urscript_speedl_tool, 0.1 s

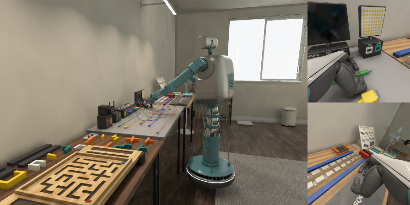R 271 248 2404, -42 91 -2, -6 0 100, 9, tips 18 30 106, 18 64 108, 6 43 74. L -59 436 2131, 18 78 60, 96 0 -28, 13, tips 17 -27 107, 17 -67 108, 6 -44 74. Base. Camera 436, 0 18 98, 100 0 0

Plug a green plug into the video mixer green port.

speedl(in_tool([0.000, 0.000, 0.000, 0.00, 0.00, 0.00]), a=5) # right
rq_move(231) # right
set_thumb([0.000, 0.000, 0.000]) # right
set_index([0.000, 0.000, 0.000]) # right
set_middle([0.000, 0.000, 0.000]) # right
speedl(in_tool([-0.003, 0.001, 0.015, 0.00, 0.00, 0.00]), a=5) # left
rq_move(220) # left
set_thumb([0.000, 0.000, 0.000]) # left
set_index([0.000, 0.000, 0.000]) # left
set_middle([0.000, 0.000, 0.000]) # left
set_base([0.000, 0.000, 0.00])
